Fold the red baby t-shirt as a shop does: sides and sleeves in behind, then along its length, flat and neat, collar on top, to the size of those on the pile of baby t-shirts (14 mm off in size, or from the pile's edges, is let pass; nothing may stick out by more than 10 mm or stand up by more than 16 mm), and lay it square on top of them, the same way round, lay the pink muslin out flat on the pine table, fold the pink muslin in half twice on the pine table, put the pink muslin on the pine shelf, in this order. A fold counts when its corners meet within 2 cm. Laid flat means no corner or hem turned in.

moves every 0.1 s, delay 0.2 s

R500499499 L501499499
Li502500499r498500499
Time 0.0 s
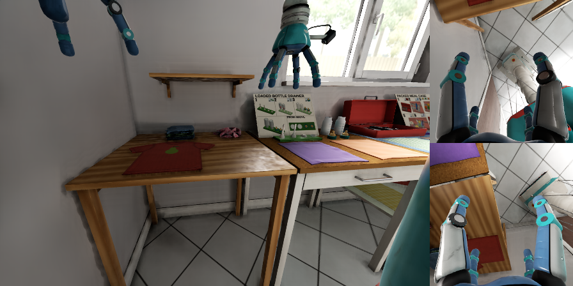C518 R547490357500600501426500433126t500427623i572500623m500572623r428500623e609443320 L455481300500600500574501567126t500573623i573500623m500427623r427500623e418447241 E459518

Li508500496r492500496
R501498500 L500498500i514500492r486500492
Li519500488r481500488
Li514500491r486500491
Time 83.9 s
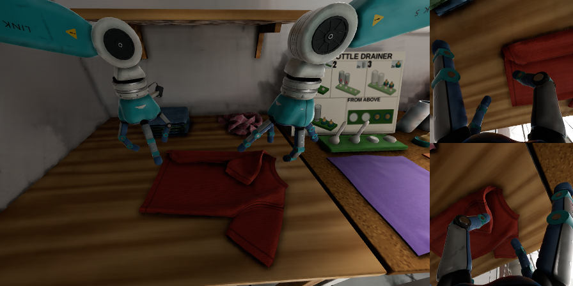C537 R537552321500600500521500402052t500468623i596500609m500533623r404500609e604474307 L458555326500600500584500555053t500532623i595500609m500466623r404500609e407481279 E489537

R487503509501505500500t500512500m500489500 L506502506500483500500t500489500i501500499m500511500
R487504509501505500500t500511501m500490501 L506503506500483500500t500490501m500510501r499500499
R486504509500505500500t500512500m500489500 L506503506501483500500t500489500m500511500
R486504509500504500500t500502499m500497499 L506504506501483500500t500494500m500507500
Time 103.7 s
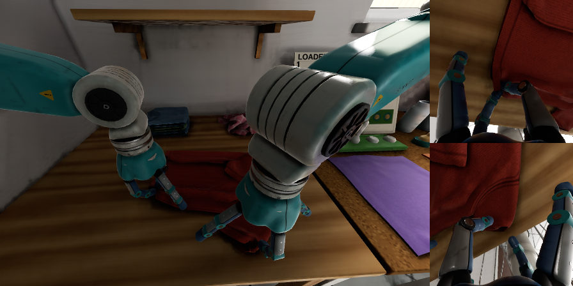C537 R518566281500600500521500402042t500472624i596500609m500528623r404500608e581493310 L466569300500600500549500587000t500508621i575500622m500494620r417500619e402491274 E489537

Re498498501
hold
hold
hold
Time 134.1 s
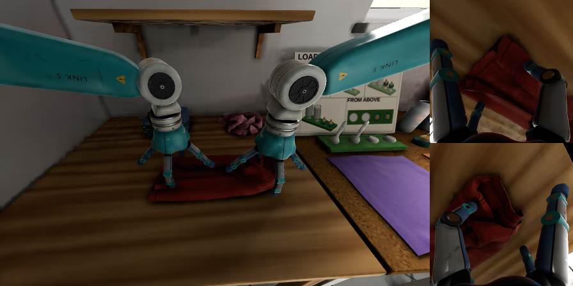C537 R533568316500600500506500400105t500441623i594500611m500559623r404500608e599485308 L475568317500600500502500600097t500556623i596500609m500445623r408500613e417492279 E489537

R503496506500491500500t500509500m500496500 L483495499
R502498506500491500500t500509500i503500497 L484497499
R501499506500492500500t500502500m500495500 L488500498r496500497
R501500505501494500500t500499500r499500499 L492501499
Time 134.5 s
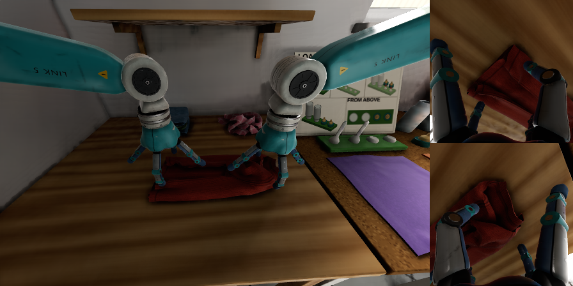C537 R534567319500600500516500401093t500446623i593500611m500553623r404500609e599484308 L468567317500600500502500600097t500556623i596500609m500445623r410500614e412490278 E489537

R501501503501496500500t500500499 L495500499
Rt500503500r499500499 L498499499r497500497
Ri503500497m500494500 Lr497500497
Rt500508500i501500499m500485499r501500501 Lr497500497
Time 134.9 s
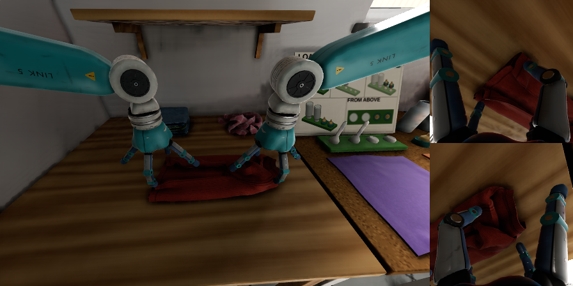C537 R534567321500600501526501403085t500450623i593500611m500548623r405500609e599483308 L464567317500600500502500600097t500556623i596500609m500445623r407500611e409490277 E489537

Rt500501500i503500497m500498500r499500499
R501499499t500499500m500505500r498500498 L500499500
R500501499i506500495r498500498 L500502500
R500504499 L501505499
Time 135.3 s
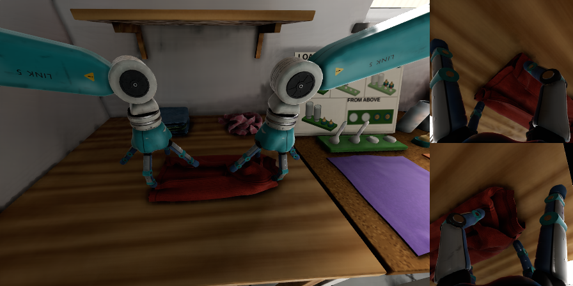C537 R534567321500600501526501403071t500456623i592500612m500539623r406500610e599483308 L464568317500600500502500600097t500556623i596500609m500445623r407500611e409490277 E489537

R500507499i503500497 L500507499
R501509500i502500498 L500508499
R500509500 L500509499
R500506499i503500497 L500507499
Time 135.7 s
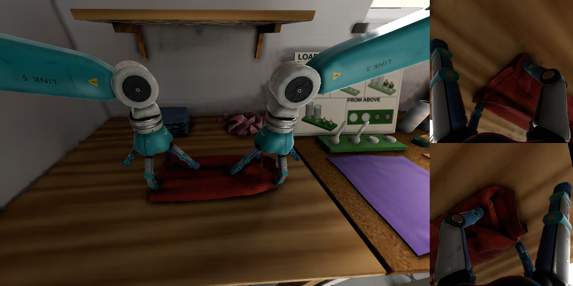C537 R534570321500600500526500403081t500453623i596500609m500547623r406500610e598485308 L465570317500600500502500600097t500556623i596500609m500445623r407500611e409492277 E489537

R500504499 L500505500
R500502499 L500502500
R500501499 L500501499
hold
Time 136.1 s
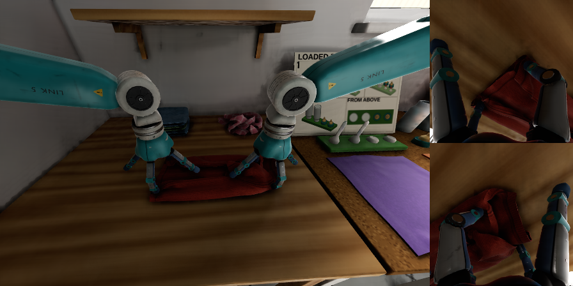C537 R534573321500600501526501403082t500453623i595500610m500547623r406500610e598487308 L464574317500600500502500600098t500556623i596500609m500444623r407500611e410494276 E489537

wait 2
R501500496t500499500 Lm500502501
R501500493t500495500m500504500 L500501499t500499500
R502501492t500486500m500514500
R502500492t500482499m500520499
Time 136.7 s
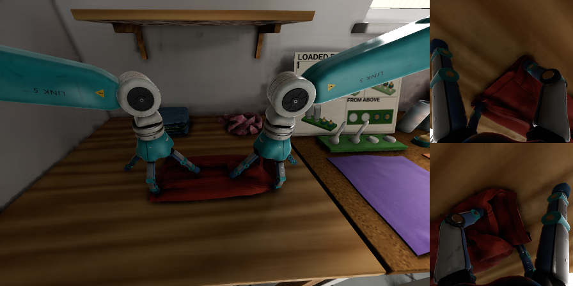C537 R534573321500600501526501403082t500452623i595500610m500548623r406500610e598487308 L464574317500600500502500600098t500556623i596500609m500444623r407500611e411494277 E489537

R502500493499500500500t500484499m500512500
R502500495t500489498m500504500
Rm500499500
hold
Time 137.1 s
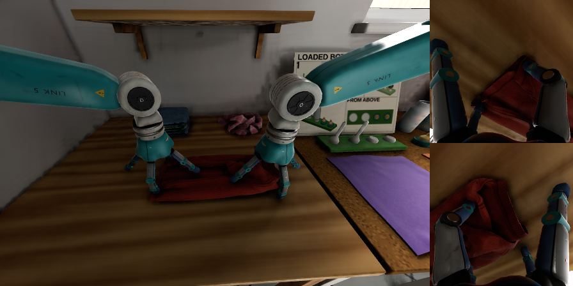C537 R535574318500600501526501403116t500435623i595500610m500564623r406500610e599488307 L464574317500600499502501600097t500555623i596500609m500444623r407500611e411494277 E489537

R500496500m500499500 L500498499m500502501
R500493500t500501501 L500495499
R500490500t500503501 L500491499
R500488499t500506502e501490502 L501488500m500502500
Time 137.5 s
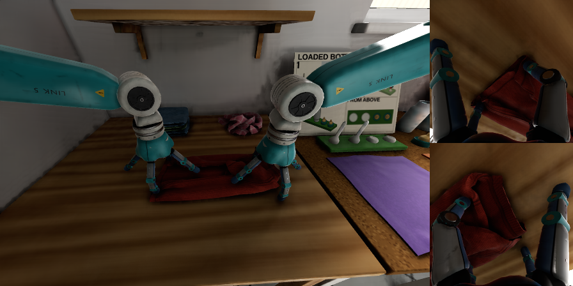C537 R535574317500600501526501403120t500429621i595500610m500563623r406500610e599488307 L464574317500600499502501600097t500555623i596500609m500445623r407500611e411494277 E489537

R500486499t500506501 L503486500m500500499
R500487499t500505501 L505486499
R500489499 L505489499m500498500
R500491499 L505491500t500501500
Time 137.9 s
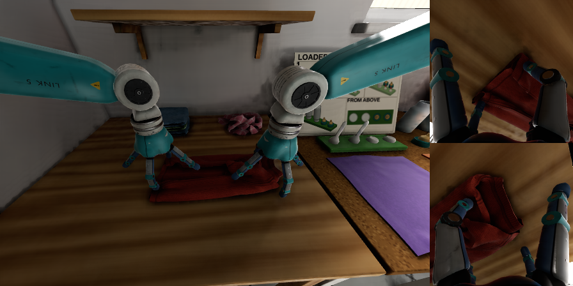C537 R535570317500600500526500403115t500435623i595500610m500563623r405500610e600484308 L465570317500600500502500600095t500555623i596500609m500447624r407500611e410492277 E489537

Lm500499500
Rr498500498 L502497499
hold
hold
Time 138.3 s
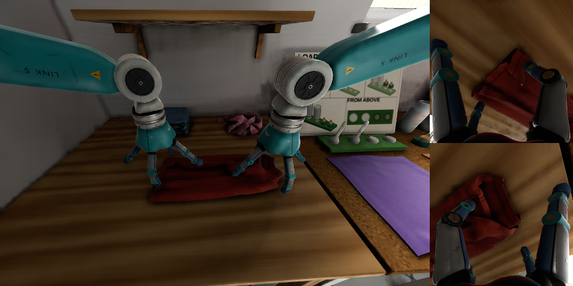C537 R535567317500600500526500403112t500437623i595500610m500563623r405500610e600483308 L467567317500600500502500600097t500555623i596500609m500445623r407500611e410490278 E489537

Lr498500498
Lt500502501i497500503m500497501r501500501
Lt500507501i490500508m500492501r506500505
Lt500511501i482500512m500488501r515500509
Lt500515499i481500511m500489500r515500509
Lt500509499i485500507m500491499r513500506
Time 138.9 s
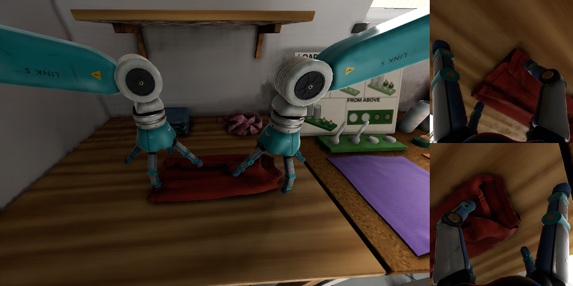C537 R535567317500600500526500403112t500437623i595500610m500563623r406500610e600483308 L467567317500600500502500600104t500558624i593500611m500441624r409500613e411490278 E489537

Lr508500503
Lt500502500
Lt500501500i499500501r502500501
Ri501500499 Lm500499500
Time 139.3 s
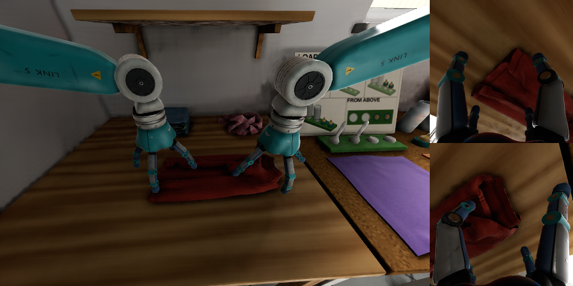C537 R535567317500600500526500403112t500437623i595500610m500563623r406500610e600483308 L467567317500600500502500600126t500572623i574500622m500429623r425500622e411490278 E489537

Rt500498500i498500501m500501500r501500500
Rt500495500i491500506m500505500r508500506
Rt500492500i484500510m500508500r516500510
Rt500492500i483500509m500508500r517500510
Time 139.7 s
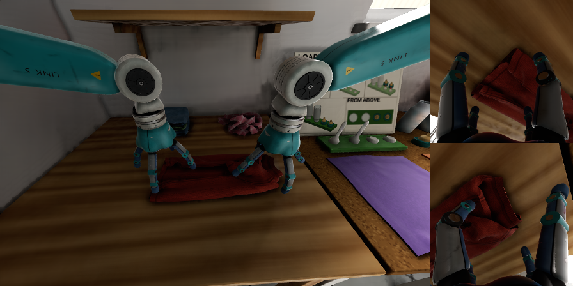C537 R535567317500600500526500403114t500436623i592500612m500564623r407500612e600483308 L467567317500600500502500600126t500573623i573500623m500427623r427500623e411490278 E489537

Ri489500505r512500505
Rr505500501
hold
hold
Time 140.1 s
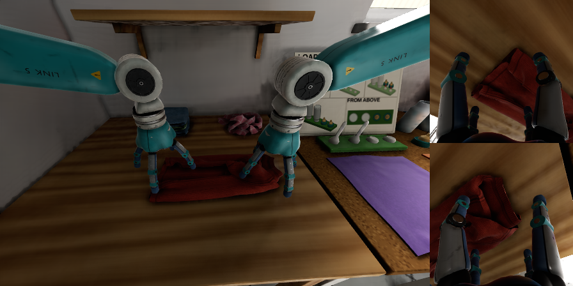C537 R535567317500600500526500403126t500427623i572500624m500573623r428500624e600483308 L467567317500600500502500600126t500573623i573500623m500427623r427500623e411490278 E489537

R497496501500497500500 L501497499500496500500
R494494501500494500500 L503495499500491500500
R490492502500491500500 L504493499500487500500
R488492502500489500500 L505492499500485500500
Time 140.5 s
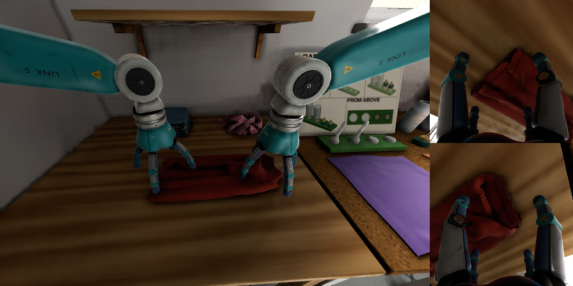C537 R534566318500600500529500404126t500427623i573500623m500573623r428500623e600482308 L467567317500600500498500600126t500573623i573500623m500427623r427500623e411490278 E489537

R487493502500488500500 L506493499500484499500
R486494502501487500500 L506495499500483499500
R486495502501488500500 L506497499500483500500
R486497502500488500500 L506497499500483500500
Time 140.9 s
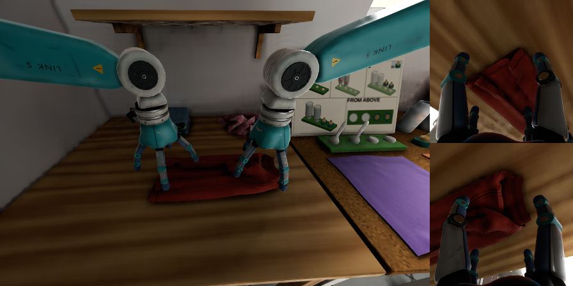C537 R529564319500600500544500410126t500427623i573500623m500573623r428500623e596481310 L469564317501600500475500597126t500573623i573500623m500427623r427500623e411490278 E489537

R484498502500488500500 L507498499500483500500
R483499502500488500500 L507499498500483500500
R482499501500489500500 L508499498500483500500
R483500501500489500500 L507499498500482500500
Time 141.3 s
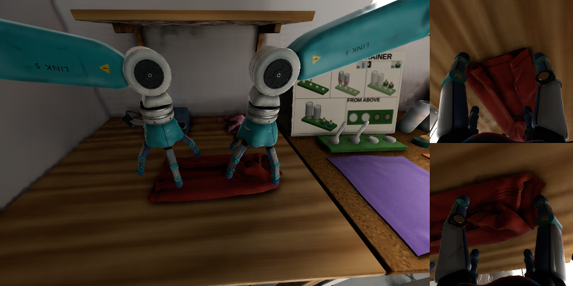C537 R522563320500600500559500420126t500427623i573500623m500573623r428500623e589481312 L472564317500600500452500588126t500573623i573500623m500427623r427500623e413491278 E489537

R485501502500489501500 L506500499500483500500
R487502501500489501500 L506501499500484500500
R492503500501490500500 L504503499500486500500
R496506500501492500500 L502506499500488500500
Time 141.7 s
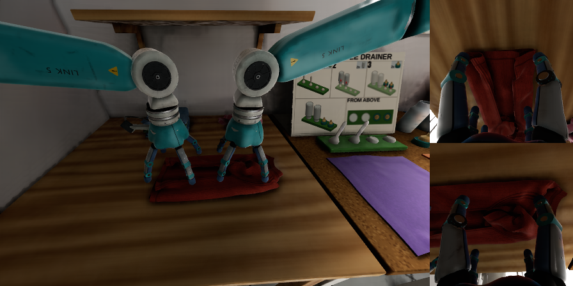C537 R515564321500600500572500430126t500427623i573500623m500573623r428500623e583483313 L475565317501600500431500573126t500573623i573500623m500427623r427500623e416493278 E489537

R498512500 L501511499500493500500
R500515499500499500500 L501515499
R501510499 L500510499
hold
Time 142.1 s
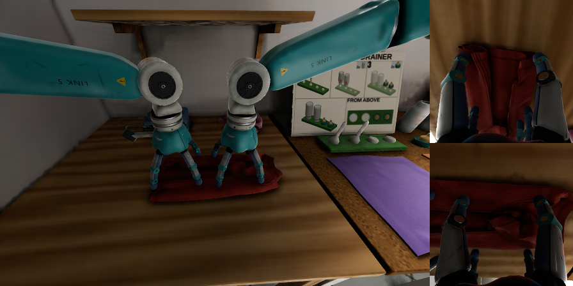C537 R514569321500600500578500437126t500427623i573500623m500573623r427500623e579485313 L476569317500600500421501562126t500573623i573500623m500427623r427500623e417495278 E489537

hold
R500499499 L500499499
hold
hold
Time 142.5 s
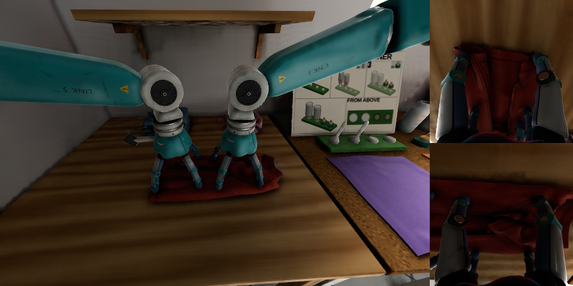C537 R514570321500600500578500438126t500427623i573500623m500573623r427500623e579487312 L476571317501600500422501562126t500573623i573500623m500427623r427500623e418497277 E489537

R500500499 L500500499
R500502499 L500502499
R500504499 L500504499
R500504500 L500504499
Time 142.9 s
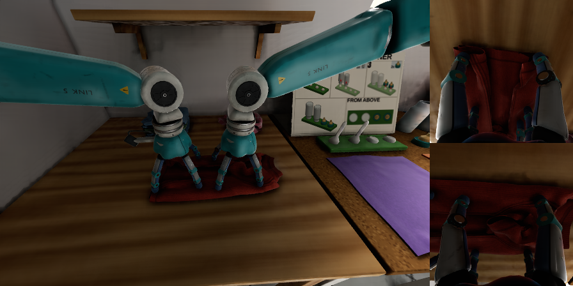C537 R514571321500600500578500438126t500427623i573500623m500573623r427500623e579487312 L476572316501600500422500562126t500573623i573500623m500427623r427500623e418497277 E489537

R500504499 L501504499
R500504499 L501503500
Ri499500500
L500501499
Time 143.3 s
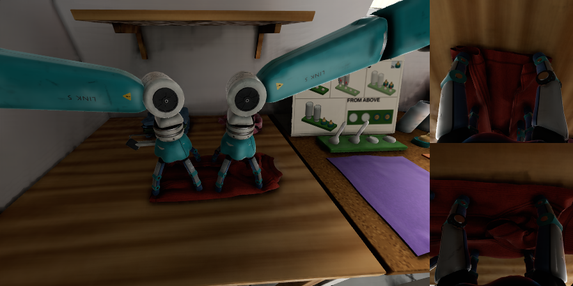C537 R513573321500600501578500438126t500427623i574500623m500573623r427500623e578488312 L476574317500600500422500562126t500573623i573500623m500427623r427500623e419498277 E489537

R501501499
Ri498500501 L500500499501500500500
Li498500500
hold
Li498500501
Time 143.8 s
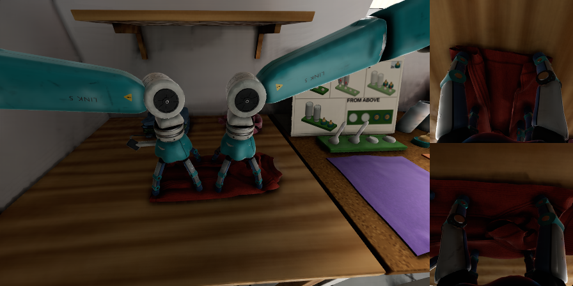C537 R513573321500600501578500438126t500427623i574500622m500573623r427500623e578489312 L476574317500600500422500562126t500573623i574500623m500427623r427500623e419499277 E489537

R500501496499503500500i497500502 L500500501500503500500
R499501494499506500500t500501500 L499500502500506500500
R499501490500509500500 L498501504501509500500i497500501m500501500
R498501488500511500500m500499501 L497501505501511500500
R498501487499513500500i496500501r500500501 L498501505500513500500i496500502
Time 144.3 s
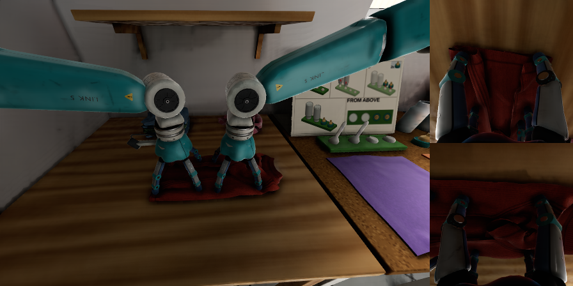C537 R513573320500600500576500434126t500426623i574500623m500573623r427500623e578489312 L476574317500600500424500565126t500573623i574500623m500427623r427500623e419498277 E489537

R498502487499513501500 L498501505500514500500
R498502487500513501500e500503499 L499501505501513500500
R498501486500513500500 L499501505501513500500i495500502
R498501486499513500500 L500501505501513500500m500502500
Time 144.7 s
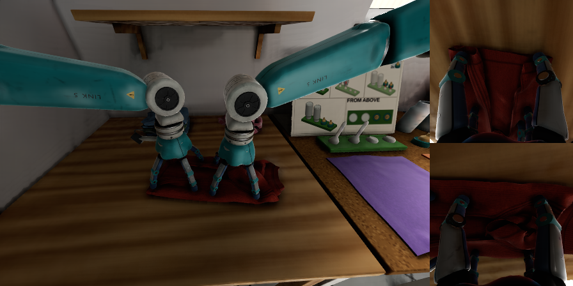C537 R512574316500600501563500423126t500427623i573500623m500573623r427500624e578490311 L475574319500600500437500577126t500573623i574500623m500427623r427500623e420498278 E489537

R498502487499513500500i497500501m500498501 L501501505500513500500
R498502488500513500500m500498500r500500499 L503501504500513500500i495500502m500502501
R499501488500512500500t500502501 L503501504501512500500i495500502
R499501490499509500500 L502501503501509499500
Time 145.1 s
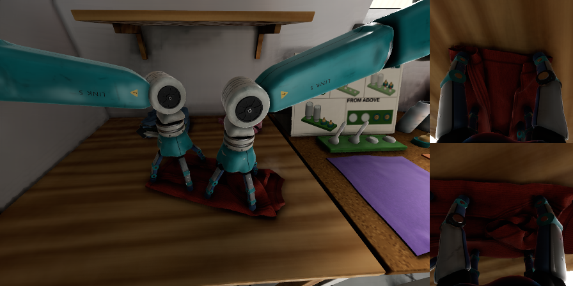C537 R511574311500600500548500412126t500427623i573500623m500573623r427500624e578491311 L475574322500600500452500587126t500573623i574500623m500427622r427500623e422497278 E489537

R499501493499506500500 L502501502500507499500i494500502
L501501501
R501501497i498500501 Lm500502501
hold
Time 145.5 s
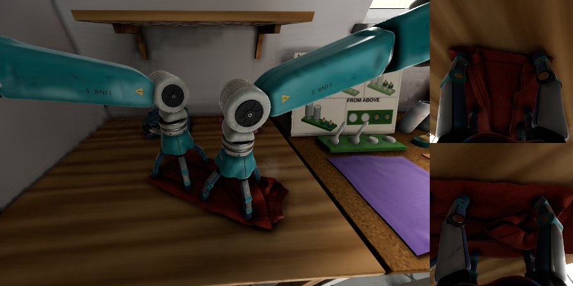C537 R511574308500600500536500407126t500427623i572500623m500572623r427500623e578493311 L476574323500600500464500593126t500573623i573500623m500427623r427500623e424496279 E489537

R501501498500501500500m500501500
Rt500503501
hold
Rr501500501 Lr501500501
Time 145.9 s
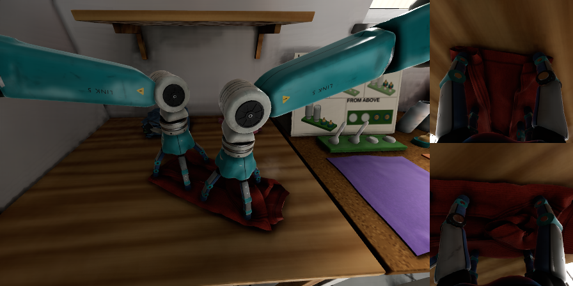C537 R511574307500600501535500406126t500427623i572500623m500572623r427500623e578493311 L476574323500600499464501593126t500573623i573500623m500427623r427500623e424496279 E489537

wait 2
Ri499500501
R501501498i499500500 L500501500501501500500
R500501496499504500500 L501501501501504500500
R500501493499508500500t500501501 L503501503501508500500m500502501
R499501489500511500500 L505501504500511500500r501500500
R498501487500513500500 L506501504500513500500
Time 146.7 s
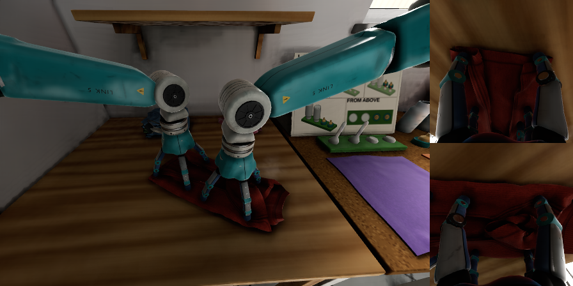C537 R511574307500600501533500406126t500428623i573500623m500573623r427500623e578493311 L477574323500600500467500594126t500573623i572500623m500427623r427500623e425496279 E489537

R498501487499513500500 L507501503500514499500i495500502
R498501487499514500500i499500501 L508501502501514499500
R498501487500514500500r501500500 L509501501501514500500
R498501486500514500500t500503500 L510501501500515500500
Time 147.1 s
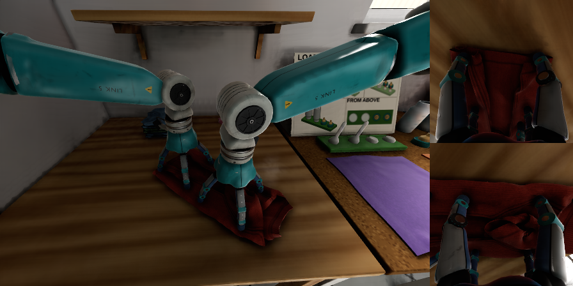C537 R510574303500600501516501401126t500427623i572500623m500573623r427500623e577496310 L479574325500600500483500599126t500573623i572500623m500427623r427500623e428496280 E489537

R499501487499514500500 L511501500500514499500
R498501487499514500500i498500501 L511501500501514499500
R498501487499514500500 L512501500501515500500
R498501486500514500500t500502501e497506498 L512501500500514500500m500502501
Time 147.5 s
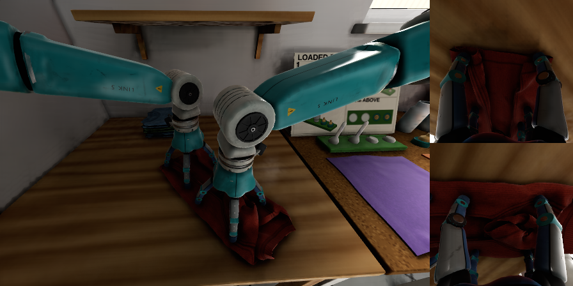C537 R509574298500600501496501400126t500428623i573500623m500573623r427500623e577499308 L483574325500600500503500600126t500573623i572500623m500427623r427500623e433496280 E489537

R498500486500514500500 L513501499500514499500i496500502
R498500487499514500500 L513501498500514499500
R498501487499514500500 L514501496500515499500
R499501487500514500500m500501500 L515501495500515499500
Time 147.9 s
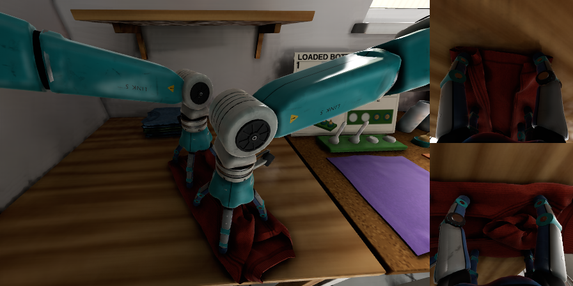C537 R508573293500600501477501403126t500428623i573500623m500572623r427500623e576501307 L488574326500600500523500597126t500573623i573500623m500427623r427500623e438495280 E489537

R498500486500514500500 L515501494501514499500
R498500487499514500500t500501501r502500501 L515501494501514499500m500502500
R498501487499514500500 L516501493500515499500
R498501487500514500500i499500500 L515501492500514499500i495500502r501500500
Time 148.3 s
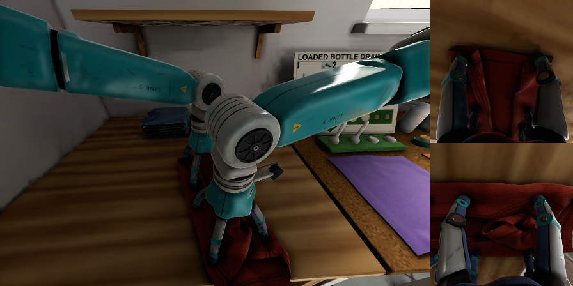C537 R507574288500600501458501409126t500428623i572500624m500572623r427500623e575505306 L494574324500600500542500591126t500573623i573500623m500428624r427500623e443495280 E489537

R499500487500513500500 L515501491500513499500
R499500488499512500500 L513501492500512499500
R499501491499509500500m500501499 L510501493500509500500i494500502
R499501494500506500500i501500499r503500501 L507501495500506500500m500501501
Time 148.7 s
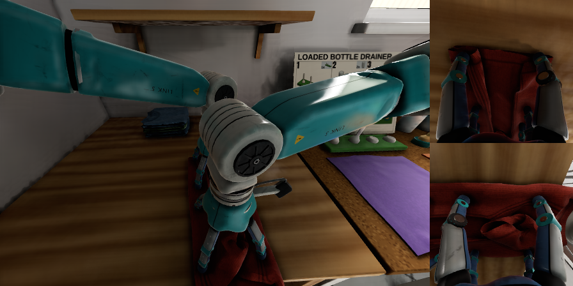C537 R506574284500600501441501419126t500427623i571500624m500573624r427500623e574509303 L500574321500600500559500581126t500573623i573500623m500428623r428500623e447495279 E489537

R500500496 L504501497500504499500
hold
Ri501500500
Li496500501m500501500r500500501
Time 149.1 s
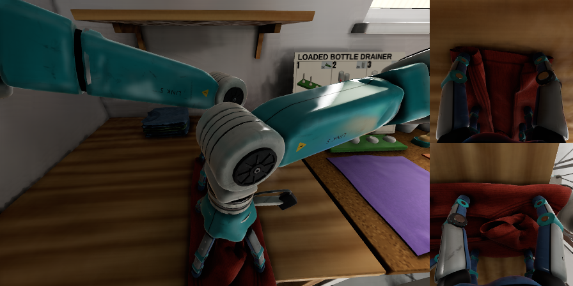C537 R505574282500600501434501425126t500427623i572500623m500573623r427500623e574511302 L503574319500600500566500575126t500573623i572500624m500428623r428500623e449495279 E489537

Ri501500500
Rt500501500i501500500r502500501
hold
Ri501500500
Rr502500501
R501500498m500500501 Li497500501
R501500496 L500501497r502500500
R501500495 L501501496
R501500494m500499500 L500500495i497500502m500500501
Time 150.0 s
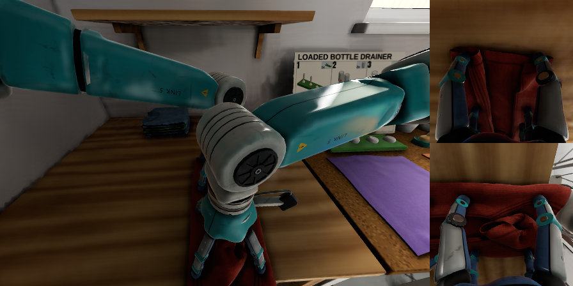C537 R505574281500600501434501425126t500427623i573500623m500574623r427500623e574511302 L504574319500600500567500575126t500573623i572500623m500428623r427500623e449495279 E489537

R501499495 L500500495
hold
hold
hold
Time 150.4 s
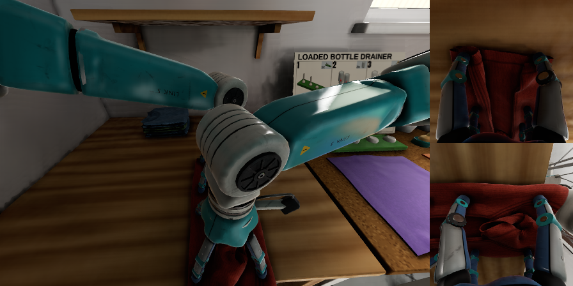C537 R505573280500600500434500425126t500427623i573500623m500572623r427500623e574511302 L504574318500600500567500574126t500573623i573500623m500427624r428500623e448495279 E489537

R501491498 L500492500r499500500
R501481499 L499482500
R502469501r501500500 L498471501i498500500m500500499
R504463502t500502500i497500500m500497500r502500499e502480511 L497465501t500497500i499500499m500503499r503500500
R508466503500496500500t500506502i491500503m500491503r507500502 L495466502500498500500t500496501i497500500m500506501r506500502
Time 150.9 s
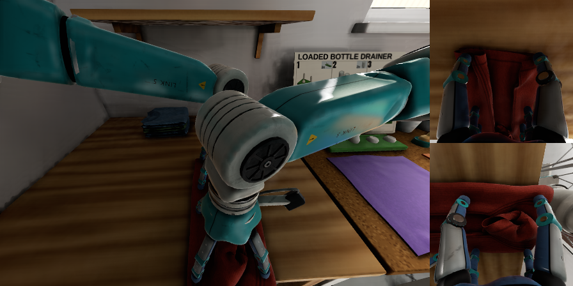C537 R506569280500600500434500425126t500428623i573500623m500573623r429500624e574510303 L504569318500600500567500574126t500573623i570500625m500428624r427500623e446493280 E489537

R511472504500491500500t500503500i497500500m500498500r501500500 L493471502499497500500t500498500i500500499m500502500r503500500
R514478506500488500500t500503499i497500499m500497499r503500499 L491475503499496500500t500496499i498500499m500504499r504500499
R516480508500486500500t500502499i495500499m500495499 L490476503500495500500t500497499i498500499m500503499
R520481509500485500500t500503499i497500499m500498499r502500499 L487478503500495500500t500496499i497500499m500503499r503500499
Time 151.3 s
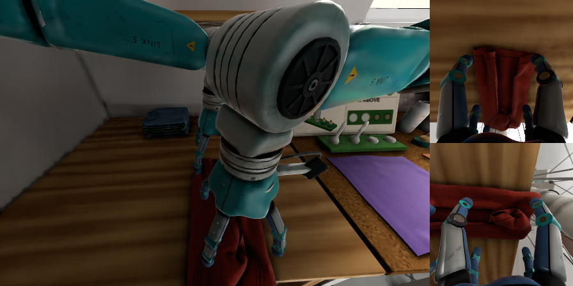C537 R509556281500600500440500420122t500432624i568500624m500567625r433500625e576502307 L501557319500600500565500576124t500569624i568500624m500432624r432500624e441486283 E489537

R524482511500485500500t500507500i494500500m500494500r504500500 L484479503500495500500t500493500i493500500m500504500r505500500
R528484513500485500500t500507500m500497500r504500500 L482480503500495500500t500491500i496500500m500505500r505500500
R530486514500485499500t500506500i493500500m500493500r508500500 L481482503500495500500t500494500i492500500m500509500r509500500
R533487516500485499500t500505500i499500500m500499500r501500500 L479483504500495500500t500492500i496500500m500505500r505500500
